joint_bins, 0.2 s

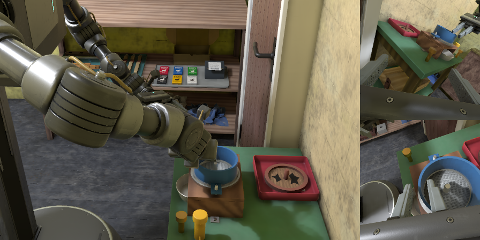R joints 85 44 -120 98 -17 16 -118, 529 -162 128, 8 72 -69, 99 -11 0, 27. L joints 2 43 -52 102 8 12 -138, 444 145 61, 67 -74 -9, -71 -67 22, 110. Torso joints 705. Camera 525 -1077 793, -3 85 -52, 100 4 0

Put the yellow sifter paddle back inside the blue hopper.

131 139 132 143 127 109 143 62 128 128 128 128 128 128 128 255 128
